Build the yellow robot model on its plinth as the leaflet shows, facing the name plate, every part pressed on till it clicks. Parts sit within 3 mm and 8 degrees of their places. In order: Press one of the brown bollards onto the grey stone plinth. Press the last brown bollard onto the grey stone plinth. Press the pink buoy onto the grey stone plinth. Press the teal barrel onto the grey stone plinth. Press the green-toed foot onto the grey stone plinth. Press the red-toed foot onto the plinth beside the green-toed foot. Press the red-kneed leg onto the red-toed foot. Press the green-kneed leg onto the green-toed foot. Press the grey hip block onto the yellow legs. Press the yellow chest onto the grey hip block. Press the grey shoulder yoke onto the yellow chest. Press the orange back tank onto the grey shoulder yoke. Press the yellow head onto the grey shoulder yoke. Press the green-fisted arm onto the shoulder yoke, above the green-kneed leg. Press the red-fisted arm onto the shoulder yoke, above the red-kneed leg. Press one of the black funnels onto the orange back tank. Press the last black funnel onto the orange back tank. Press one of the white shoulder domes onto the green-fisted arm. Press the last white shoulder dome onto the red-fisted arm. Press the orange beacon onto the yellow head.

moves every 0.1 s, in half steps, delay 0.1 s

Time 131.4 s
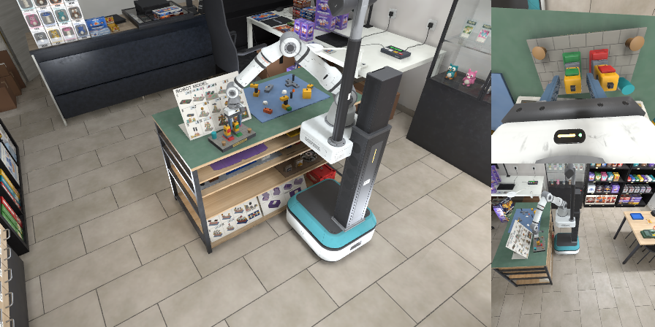C541 R478762637499600500421500439052e551646633

R524418535500508502500
R545428562500514500500
R559450585500520498500
R571472598500526498500
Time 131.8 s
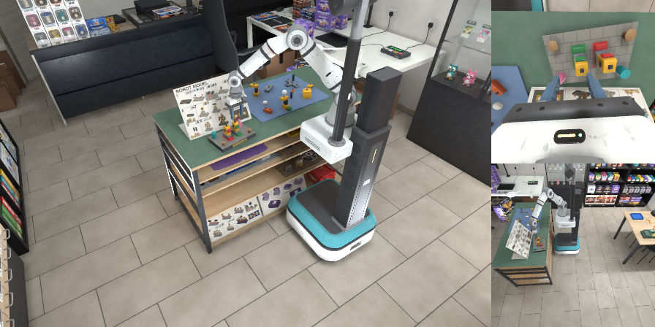C541 R483748643498600500418499443052e560637636

R575484604500528500500
R572490606500528500500
R570494608500528500500
R568498608500530498500
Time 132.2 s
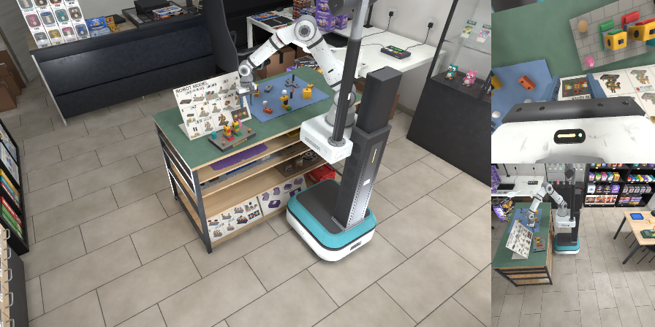C541 R498744663498600500409498459052e571630644

R566500610500530498500
R560502611502530498500
R554506615502530500500
R548508619500530500500
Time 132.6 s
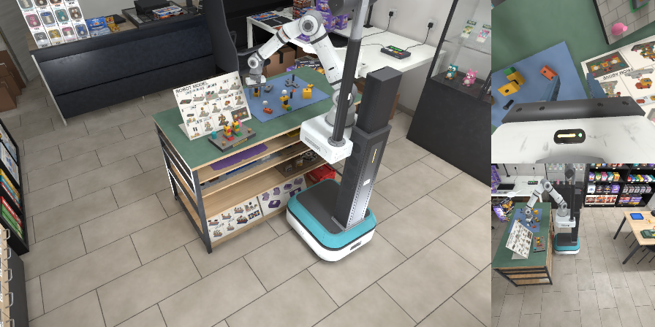C541 R512744688499600500402499481052e578629655

R544510621500530500500
R537510622500530498500
R533512624502530498500
R529514626502528498500
